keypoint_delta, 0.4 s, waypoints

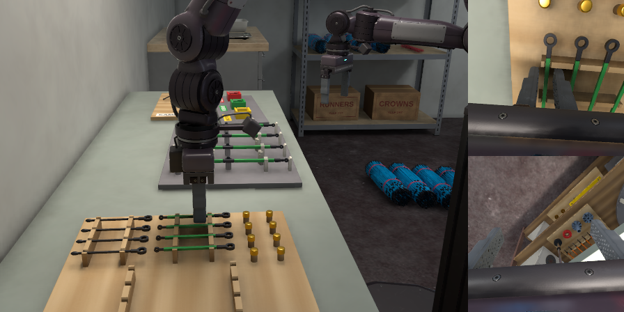R 295 331 1404, 0 100 0, -63 0 -78, 110. L -58 370 733, 0 100 0, 8 0 -100, 18. Base. Camera 412, 0 35 94, 100 0 0

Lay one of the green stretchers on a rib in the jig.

R500500500500500500500500500 L500500499498500518501500483 B500500500
